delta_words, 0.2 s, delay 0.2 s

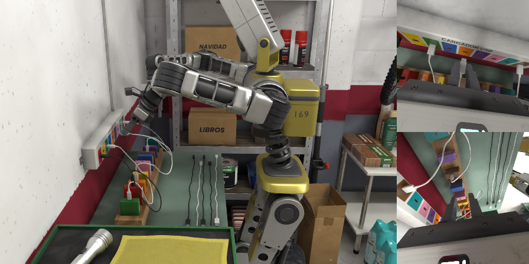R -173 443 1362, -1 96 -28, 100 0 -2, 27. L -265 462 1229, -64 77 1, 2 0 100, 15. Base. Camera 703, 0 35 93, 100 0 0

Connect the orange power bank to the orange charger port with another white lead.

R right 9 up 7 away 37 tipaway 6 L left 3 down 14 away 1 tipaway 0 close 15 B500500500
